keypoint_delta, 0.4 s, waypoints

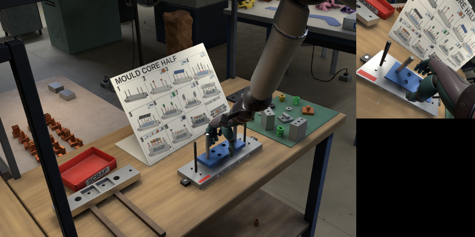R 96 650 928, -1 100 0, -67 0 74, 69, tips 15 5 124, 21 89 126, 4 89 126, -12 89 122, -27 88 109. Base. Camera 702, -3 50 86, 100 6 0

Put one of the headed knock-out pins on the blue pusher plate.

R500494500502500496498500504t500499500i500501500m500497499r500500500l500502499 B500499500
